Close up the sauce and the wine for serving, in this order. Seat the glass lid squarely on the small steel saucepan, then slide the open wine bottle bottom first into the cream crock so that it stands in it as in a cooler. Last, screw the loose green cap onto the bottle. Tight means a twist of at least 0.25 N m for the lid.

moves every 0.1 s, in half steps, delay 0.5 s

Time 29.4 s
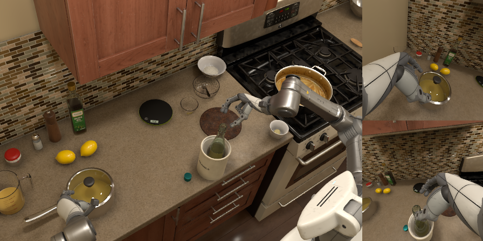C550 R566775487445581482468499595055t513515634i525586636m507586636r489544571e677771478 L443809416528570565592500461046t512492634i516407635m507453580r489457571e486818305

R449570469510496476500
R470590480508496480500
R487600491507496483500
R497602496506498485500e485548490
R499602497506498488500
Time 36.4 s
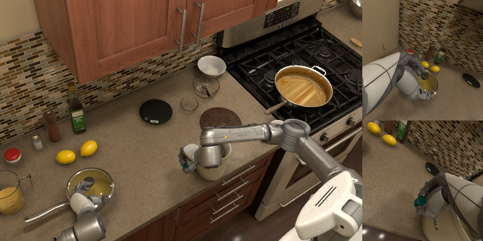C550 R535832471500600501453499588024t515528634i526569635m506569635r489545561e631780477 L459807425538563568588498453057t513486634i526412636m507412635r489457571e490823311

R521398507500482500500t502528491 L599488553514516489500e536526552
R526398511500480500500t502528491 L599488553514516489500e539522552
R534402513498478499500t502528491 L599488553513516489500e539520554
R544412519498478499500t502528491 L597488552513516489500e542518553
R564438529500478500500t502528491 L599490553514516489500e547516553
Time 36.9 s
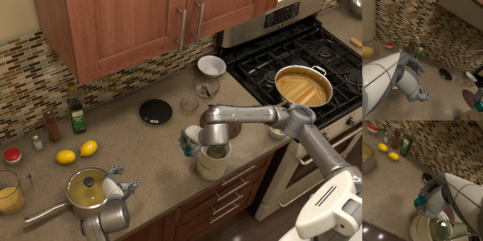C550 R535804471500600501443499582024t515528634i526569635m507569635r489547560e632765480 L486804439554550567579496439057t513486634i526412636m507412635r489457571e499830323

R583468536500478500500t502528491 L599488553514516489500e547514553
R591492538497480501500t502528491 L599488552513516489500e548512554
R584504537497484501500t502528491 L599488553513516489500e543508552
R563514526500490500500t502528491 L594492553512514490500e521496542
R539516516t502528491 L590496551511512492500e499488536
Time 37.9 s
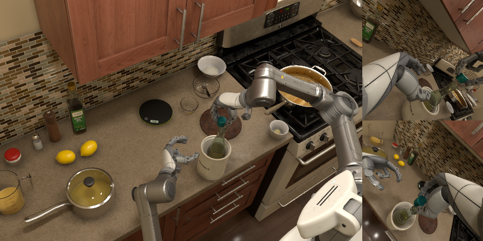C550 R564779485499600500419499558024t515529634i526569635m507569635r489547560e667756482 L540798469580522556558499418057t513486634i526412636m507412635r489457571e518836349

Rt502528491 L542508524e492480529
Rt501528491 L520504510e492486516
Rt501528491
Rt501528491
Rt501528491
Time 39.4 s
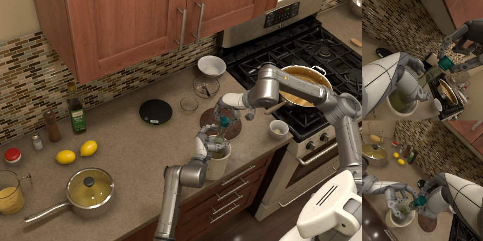C550 R565780485500600500419500558024t515529634i526569635m507569635r489547560e668756482 L565802485582518554555500416057t513486634i526412636m507412635r489457571e515830360

R497508496t501528491
R498508495t501528491
R498508495t501528491
R499508497t501528491
R499508497t501528491
R500510496t501528491
R500510496t501528491
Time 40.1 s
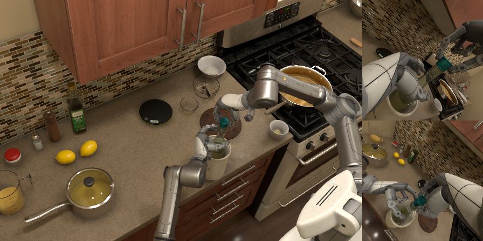C550 R565781485500600500419500558024t515529634i526569635m507569635r489547560e668757482 L565802485582518554555500416057t513486634i526412636m507412635r489457571e515830360

R499508497t501528491
R499508497t501528491
R500510496t501528491
R500510496t501528491
R499508497t501528491
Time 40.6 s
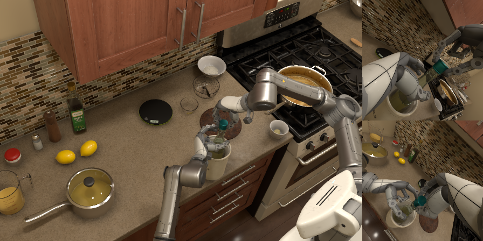C550 R565784485500600500419500558024t515529634i526569635m507569635r489547560e668758482 L565802485582518554555500416057t513486634i526412636m507412635r489457571e515830360

R500506496t501528491
R498498495t501528491
Rt501528491
Rt501528491
Rt501528491
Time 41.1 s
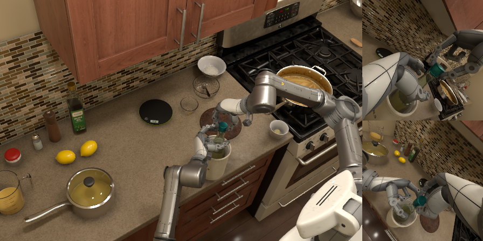C550 R565787485499600500419499558024t515528634i526569635m507569635r489547560e669760482 L565802485582518554555500416057t513486634i526412636m507412635r489457571e515830360

Rt501528491
Rt501528491
Rt501528491
Rt500528491
Rt500528491
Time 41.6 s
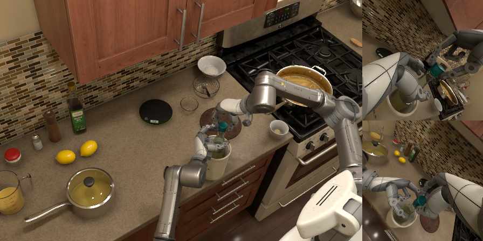C550 R565787485499600500419500558024t515528634i526569635m507569635r489547560e669759482 L565802485582518554555500416057t513486634i526412636m507412635r489457571e515830360

Rt500528491
Rt500528491
Rt500528491
Rt500528491
Rt500528491
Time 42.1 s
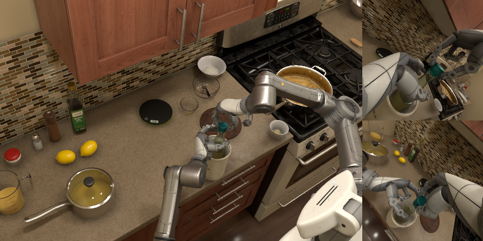C550 R565787485499600500419500558024t515528634i526569635m507569635r489547560e669759482 L565802485582518554555500416057t513486634i526412636m507412635r489457571e515830360

Rt500528491
Rt500528491
Rt500528491
Rt500528491
Rt500528490
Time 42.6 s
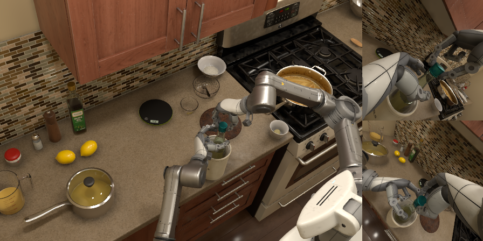C550 R565787485499600500419500558024t515528634i526569635m507569635r489547560e669759482 L565802485582518554555500416057t513486634i526412636m507412635r489457571e515830360

Rt500528490
Rt500528490
Rt500528491
Rt500528491
Rt500528491
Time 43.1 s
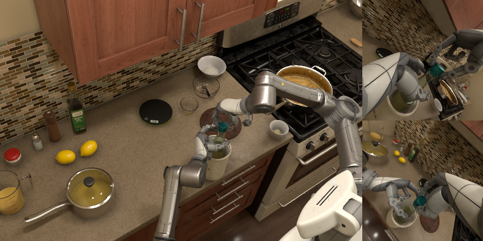C550 R565787485499600500419499558024t515528634i526569635m507569635r489547560e669759482 L565802485582518554555500416057t513486634i526412636m507412635r489457571e515830360

R499500497500520500500t500528491
R499500497498554499500t500528490
R498502495498576499500t500528490
R497500494501586498500t500528490m500488495
R498500495501588498500t500528491
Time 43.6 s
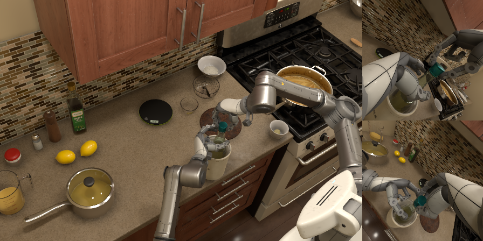C550 R565787485499600500419499558024t515528634i526569635m507569635r489547560e669759482 L565802485582518554555500416057t513486634i526412636m507412635r489457571e515830360

R497502496501586498500t500528491
R498502495501586498500t500528491
R499500493499586497500t500528491
R500500496501574498500t500529490m499488496
R501500498501552498500t500529490i498487496
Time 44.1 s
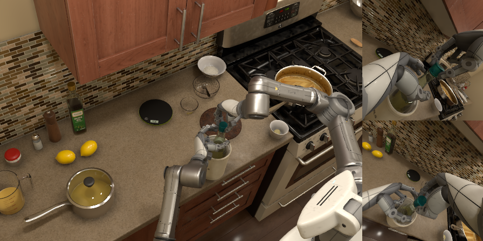C550 R565787485499600500463500593024t515528634i526569635m507569635r489547560e655755483 L565802484582518554555500416057t513486634i526412636m507412635r489457571e515830360

R501500498500536500500t500529490
R502500496498530499500t500529490
R502500496498530499500t500529490
R499500497500530500500t500529490
R497500496499540502500t500529490
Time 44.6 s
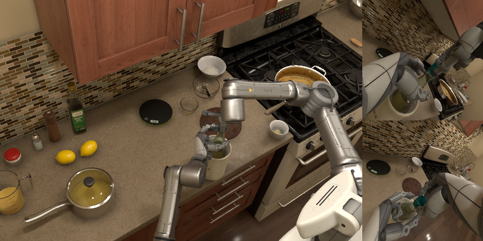C550 R565787485500600501534500594024t515528634i526569635m507569635r489547560e639738482 L565802484582518554555500416057t513486634i526412636m507412635r489457571e515830360

R498500495497562501500t500529490
R500500496498562499500t500529490
R499498497500534500500t500529490
Rt500529490
Rt500529490
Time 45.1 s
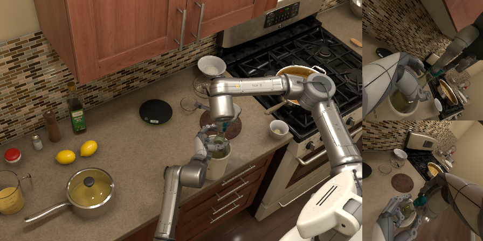C550 R565787485500600501560500580024t515528634i526569635m507569635r489547560e632730479 L565802485582518554555500416057t513486634i526412636m507412635r489457571e515830360

Rt500529490
Rt500515496i499493498m500494498e493492496
Rt500499500i500499500m500499500
Ri500501500m500501500
hold
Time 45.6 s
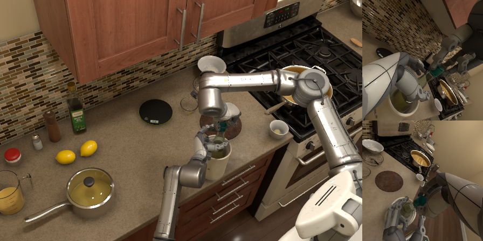C550 R565787485500600500583500556024t515528634i526569635m507569635r489547560e627725477 L565802485582518554555500416057t513486634i526412636m507412635r489457571e515830360

Rt500501500i500501500m500501500
Rt500499500i500501500m500501500
Rt499496500i500505500m500505500
Rt499494500i499510500m500510500r500498505
Ri499510500m500511499r500497507
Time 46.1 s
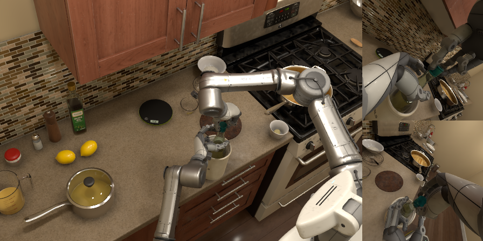C550 R565787485500600500583500556028t514526634i527570635m507570635r489547560e627724476 L565802484582518554555500416057t513486634i526412636m507412635r489457571e515830360

Rt500498500i498508499m500509499r500497507
Rr500499506
Ri499501500m500499500
R500498496500478500500i500498500m500496500e505476494
R500498496500436500500i500496500r500500501e524430483
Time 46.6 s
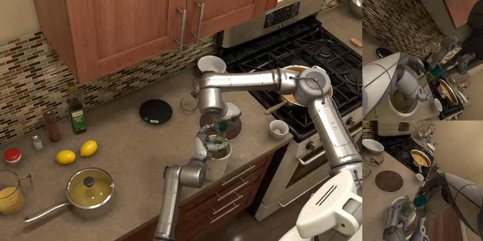C550 R565787485500600500583500556041t514522634i526579636m507579636r489545563e627724477 L565802485582518554555500416057t513486634i526412636m507412635r489457571e515830360

R503496495500406500500i500495500e548420482
R504494493500398500500i500495500
R503496495499398502500m500499501
R502498501499398502500i500497500
R502500501502398501500
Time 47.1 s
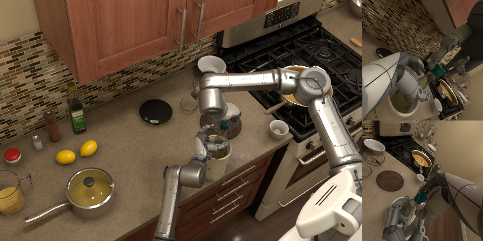C550 R565787485500600500575500566047t514521634i525586635m507582635r489544571e630717475 L565802485582518554555500416057t513486634i526412636m507412635r489457571e515830360

R501498498501398503500
R503496495499398502500i500501500
R503496495499398502500m500498499
R501496498499420502500
R499496502498462504500
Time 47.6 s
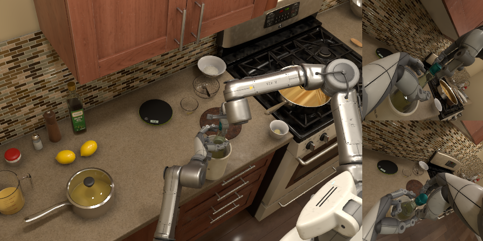C550 R565787485501600500489500599044t514521634i525580635m507582636r489543571e652711475 L565802484582518554555500416057t513486634i526412636m507412635r489457571e515830360

Rm500501500
R497500496499500502500
hold
hold
hold
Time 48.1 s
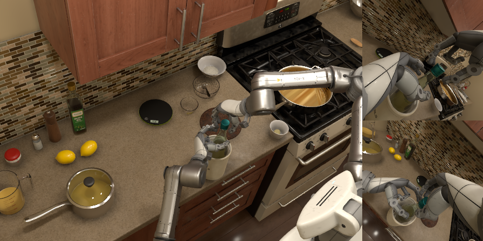C550 R566787485501600501419500559043t514521634i525581635m507580635r489543571e671718476 L565802485582518554555500416057t513486634i526412636m507412635r489457571e515830360

R504498505 L503498504
R506498510 L504498509
R507498513 L505498512e496486516
R507498513 L505498512e490484515
L503498506e492488512
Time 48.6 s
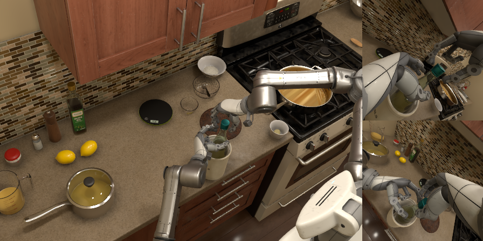C550 R565787485500600500418500558044t514521634i525581635m507581635r489543571e672719476 L565802485582518554555500416057t513486634i526412636m507412635r489457571e515830360

R501498498
hold
hold
hold
hold
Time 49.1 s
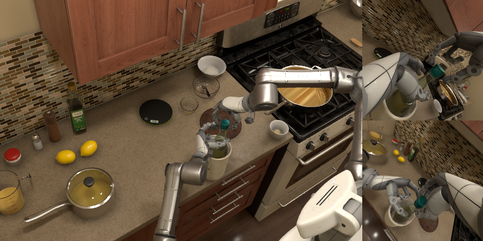C550 R567787488499600500419500558044t514521634i525581635m507581635r489543571e674719476 L566802488582518554555500416057t513486634i526412636m507412635r489457571e514828363

L498496495
hold
hold
hold
Rt501503500i500498500m500497500 L503498499t501497500i500503500m500504500
R497498496t501505500i500496500m500495500 L504498500t501495500i500505500m500505500
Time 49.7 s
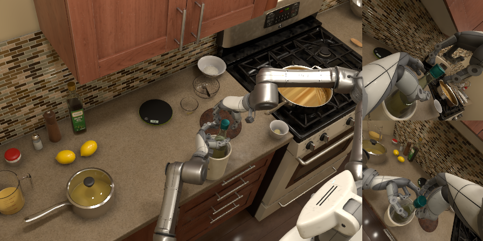C550 R567787488499600500418500558044t514521634i525581635m507581635r489543571e674719476 L566802488582518554555500416057t513486634i526412636m507412635r489457571e514828363

Li500505500m500505500
R499498497t501504500i501496500m500495500 Lt501496500i500505500m500505500
Rt501504500i501496500m500495500 Lt501496500i500506500m500505500
Ri500496500m500495500 Li500506500m500505500
Rt500499500i500496500m500495500 Lt501496500i500506500m500505500
Ri500496500m500495500 Lt501496500i500506500m500505500
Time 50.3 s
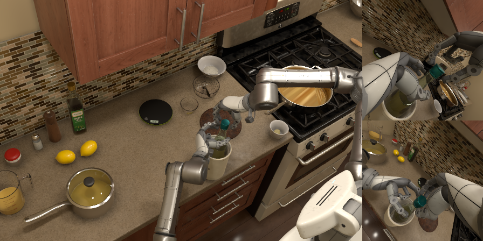C550 R567787488499600500418500558037t514524634i525578635m507577635r489543571e674719476 L566802488582518554555500416050t513483634i526416636m507417635r489457571e515828363

Ri500496500m500501500 Li500506500m500505500
Ri500496500 Lt501496500i500506500m500505500
Rt500505499i499499500m500497499 Li500506500m500505500
Rt501513498i499496499m500492498r500500498 Lt501496501i500506500m500501500
Rt501514497i499495498r500500497 Lt501496500i500502499
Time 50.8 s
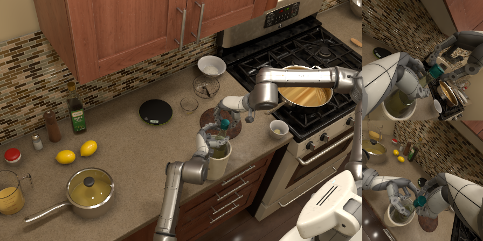C550 R567787488499600500418500558029t515526634i526572635m507571635r489543571e674719476 L566802488582518554555500416036t514477634i526425636m507424635r489457571e515828363

Rt501515497i499493498m500493498r500500497 Lt500496499i499504499m500504499
Rt501516496m499492497r500500497 Lt501488497i499508498m500509497r500499498
Rt501515496r500500497 Lt502480494i498512496m499513495r500500497
R499500497500506500500t501516496r500500497 Lt502479494i498513496r500500497
R499500497500532500500t501515496r500501497 Lt502478493i498514495m499514495r500500497
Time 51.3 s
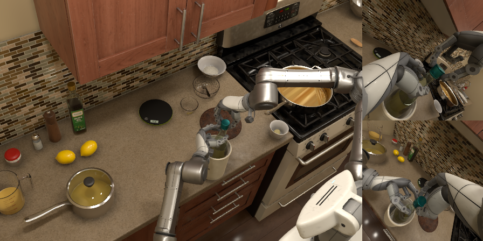C550 R567787488499600500419500558026t515527634i525570635m507569635r489544570e674719476 L566802488582518554555500416026t515473635i526432636m507429636r489457571e515828363

R500500496501562498500t501515496m500493497r500501497 Lt502478494r500500497
R499500497501576498500t501518496i499492498m500492497r500501497e436470501 Lt502478494r500500497
R499500497501578498500t501520494i499491497m500491496r500501497 Lt502478494r500499497
R499500497501578498500t501523493i499491497m500490496 Lt502478494r500499497
R501500498501580498500t501523493r500501499 Lt502478493r500499497
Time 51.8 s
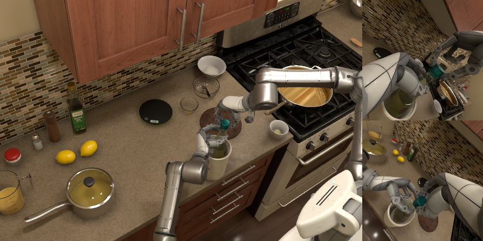C550 R567787488499600500421500562025t515528634i526569635m506569635r489544565e672718476 L566802488582518554555500416022t515470634i526434636m507430636r489457568e515828364

R501500498501580498500t501522493r500501499 Lt502478493
R501500498501580498500t501522493 Lt502478493r500499498
R501498498501580498500t501522493 Lt501478493
R501498498501580498500t501523494e422506494 Lt501479493r500498499
R502500496501578498500t501523494e427502489 Lt501479493
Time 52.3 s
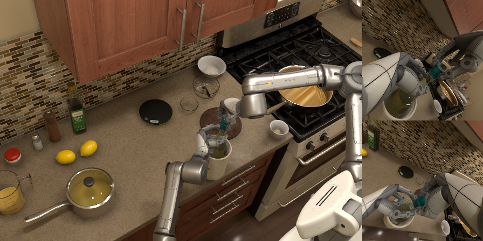C550 R567787488499600499478500598025t515527634i526568635m507568635r489545561e655712476 L566802488582518554555500416022t515470634i526434636m507430636r489455563e515828364

R502500496501574498500t501523494e433496486 L503498495t501479493
R502498496501546498500t501523494 Lt501478494
R501498498500518500500t501523493 Lt501478494
R503500499500504500500t501522493 Lt501479494
Rt501522493 Lt501478493
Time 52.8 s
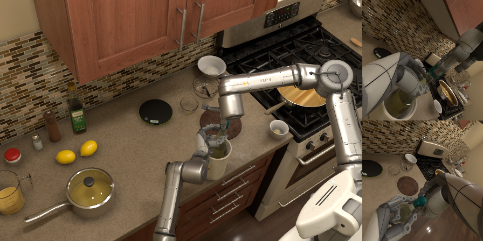C550 R567787489499600500549501587025t515527634i526568635m507568635r489546560e636712475 L566802488582518554555500416022t515470634i526434636m507430636r489453560e515828364

Rt500522493 L502498496t501478493
Rt500522493 Lt501478493
Rt500522494 Lt501478494
R501498498t500522494 Lt501478493
Rt500519495i498493498m500492497 L502498496t501482495i498511497m500512496
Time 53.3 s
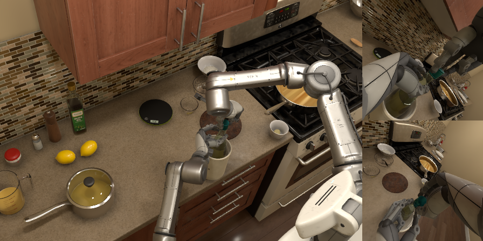C550 R567787488499600500571500570024t515527634i526568635m507568635r489546560e631712473 L566802488582518554555500416022t515470634i526434636m507430636r489453560e515828363

Rt500508498i499497499m500496499 Lt500492498i499505499m500505498
Rt500500499i501500500m499500500 Lt500501500i500500499m499500500
Rt500499500i501500500m500501500 Li500500499m499500500
Ri500501500 Li500499500m500499500
Rt500501500m500501500 Lt500501500
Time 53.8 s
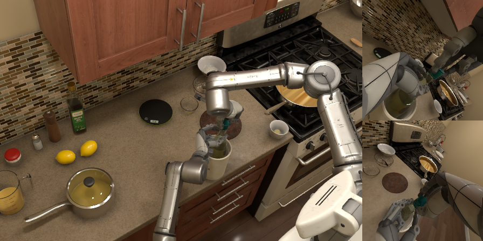C550 R567787488500600500571500570025t515527634i526568635m507568635r489546560e631712473 L566802488582518554555500416022t515470634i526434636m507430636r489453560e515828364

Rt500499500i500503500m500502500 Lt500502500i500498500m500498500
Rt499495500i500508500m500508500r500499502 Lt499505500i499494499m500495499r500501502
Rt499491500i500511500m500512500r500499506 Lt499508500i500487499m500491499r500503506
Rt499494500r500498508 Lt498510500i499484499m500488498r500503507
Rt500498500r500498507 Lr500502507
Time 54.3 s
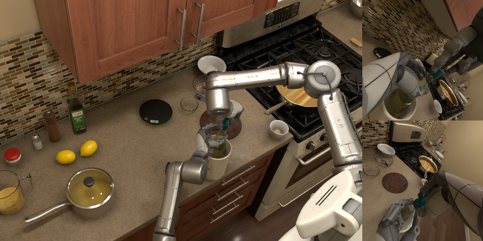C550 R567787489500600500571500570029t514525634i526570635m507570635r489546560e631712473 L566802488582518554555500416026t515472634i527431636m507428636r489453560e515828364

Rt500501500i499502500r500499505 Li499496500m500497500r500501505
R499498497500498500500 Lt500501500i500501501m500501501
R499498497500474500500r500500502 Lt500499500r500500502
R501498498500444500500 Lt500499500i500502500
R502496496500426500500
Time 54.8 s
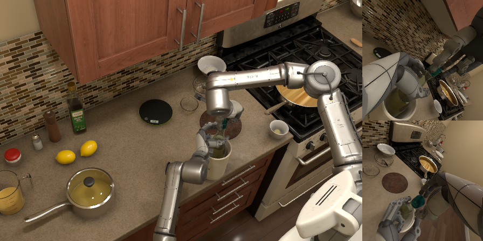C550 R567787488500600500571500570047t513518634i526581635m507582635r489544567e631712473 L566802488582518554555500416050t513482634i526416635m507416635r489456567e515828364

R502496496500422500500
R502498496502422501500
R501498498501422503500
R499498497499422502500
R499498497500424500500e572510504
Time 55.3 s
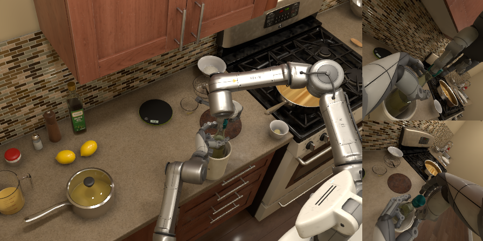C550 R567788489500600500550500587047t513519634i525582635m507582635r489543571e638710474 L566802488582518554555500416051t513483634i526415636m507415636r489457571e515828363

R500498496500424500500
R502498496499422502500
R502498496499422502500
R501496498499426502500
R498496499498450504500
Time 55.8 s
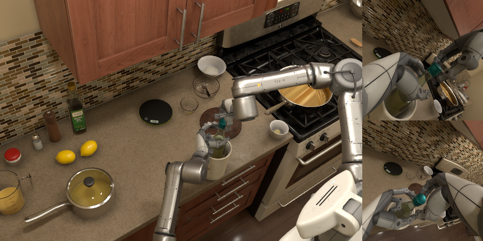C550 R567787488500600500479500598047t513519634i525582635m507582635r489543571e657710475 L566802488582518554555500416051t513483634i525416635m507415636r489457571e515828364

R498498499498480504500
R497498496499496502500
R498498495
hold
hold
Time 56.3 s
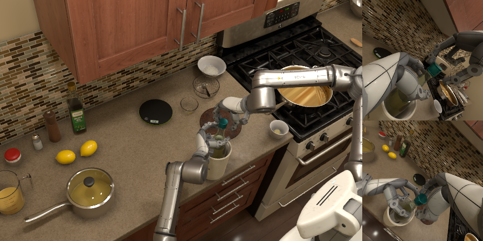C550 R567787488501600501421500561047t513519634i525582635m507582635r489543571e672717476 L566802488582518554555500416051t513483634i525416635m507415636r489457571e515828364

R493498501t500501500m500499500 L496498500t500499500i500501500m500501500
R487498504e480498503 L490498502t501496500i500504500m500504500
R487498503t500507499i500497500m500497499r500500499 Lt500494500i500503500r500500499
Rt500501500i500500501m500499500r500500501 Lt500499500i500501500m500501500r500499500
Rt500502500i500499500m500499500r500500501 Lt500499500i500501500m500501500r500500501
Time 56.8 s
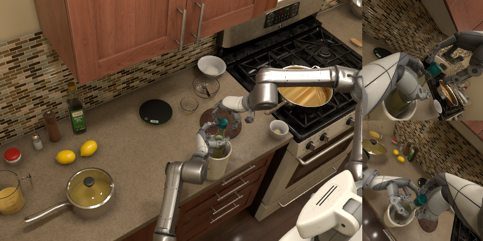C550 R567787488499600500418499558047t513519634i525582635m507582635r489543571e673717476 L566802488582518554555500416051t513483634i525416635m507415636r489457571e515828364

Rt500508499i500496499m500495499r500500498 Lr500500501
Rt500499501i500499500m500500501r500500499
Rm500501501
Rt499497501i500499501m500499501r500500501 L497498496t500497500i500503500m500504500
Ri500495500m500495500 Lt501496500i500505500m500505500
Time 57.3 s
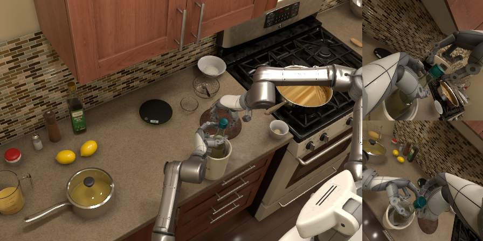C550 R565787490500600500418500558043t514522633i525582636m507581635r489543572e671717476 L565802489582518554555500416044t514479634i525419635m507418635r489456571e514827364

R500498496i500495500m500494500 Lt501496500i500505500m500505500
Ri500494500m500494500 Lt501496500i500505500m500505500
Ri500495500m500495500 Lt501496500i500505500m500505500
Ri500494500m500494500 Lt501496500i500505500m500505500
Ri500494500m500494500 Lt501496500i500505500m500501500
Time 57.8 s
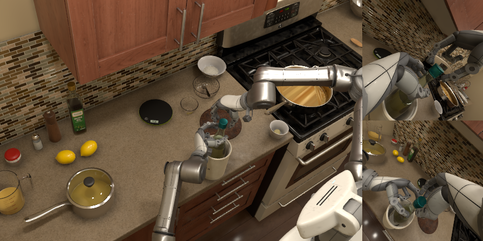C550 R565787490499600500419499558040t514522634i525579636m507578636r489543571e671717476 L565802489582518554555500416040t514477634i525421635m507421635r489456572e513827364

Ri500494500m500497500 Lt501496500i500505500
Ri500494500m500500499 Lt500499500i500501500m500502499
Rt501510498i500496498m500495498 Lt501485496i499506498m499509497r500500498
Rt502525494i498490496m500488495r500500497 Lt503470489i498514495m499516494r500500497
Rt504536488i497484493m499483492 Lt505460482i497519492m499520491r500500497
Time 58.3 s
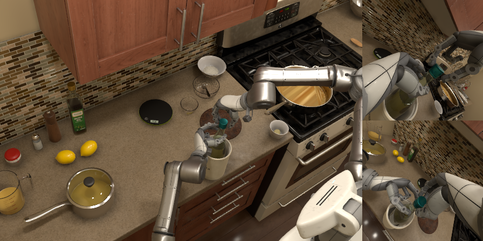C550 R565787490499600500419499558031t514522634i525570636m507569636r489543571e671717476 L565802489582518554555500416027t515472634i525429635m507428636r489456572e513827364

Rt503529492i497486495m499486494r500500497 Lt504462483r500500497
Rt502529490i497484494m499485493r500500497 Lt504462483i497519493m499521491r500500497
Rt503533488i497482493m500483492r500500497 Lt504462483r500500497
Rt503532489i498483493r500500497 Lt504462483r500500497
Rt502527492i498485495m499486494r500501497 Lt504462483r500499497
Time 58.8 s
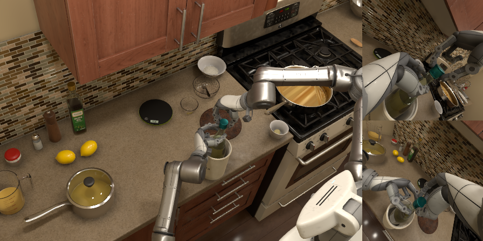C550 R565787489499600500419499558025t515526634i526567635m507567635r489544569e671717476 L565802489582518554555500416023t515469634i526432635m507429635r489456569e513827364

Rt502527492r500501497 Lt504462483r500499497
Rt502527491i497486495r500501497 Lt504462483r500499497
Rt502527492r500501498 Lt504462483
Rt502527492r500501498 Lt504462483r500499498
Rt501527492r500501499 Lt504462483
